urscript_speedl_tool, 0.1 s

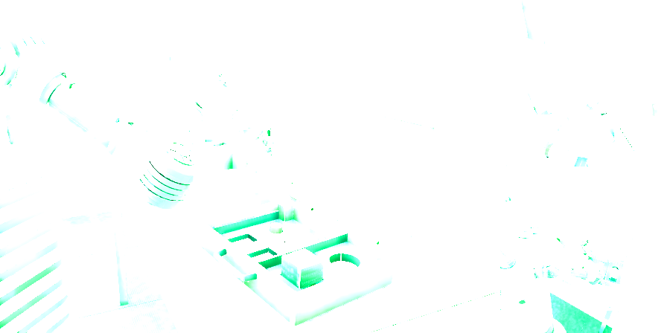R 41 335 1060, 34 89 -30, 66 0 75, 44, tips 15 6 124, 15 85 126, 6 45 62, -10 42 56, -22 42 51. Base. Camera 495, 1 31 95, 100 -2 0

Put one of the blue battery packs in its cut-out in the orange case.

speedl(in_tool([-0.011, 0.009, 0.017, 0.01, 0.03, -0.01]), a=5)
rq_move(177)
set_thumb([0.000, 0.000, 0.000])
set_index([0.000, 0.000, 0.000])
set_middle([0.000, 0.000, 0.000])
set_ring([0.000, 0.000, 0.000])
set_little([0.000, 0.000, 0.000])
set_base([-0.013, 0.079, -0.25])
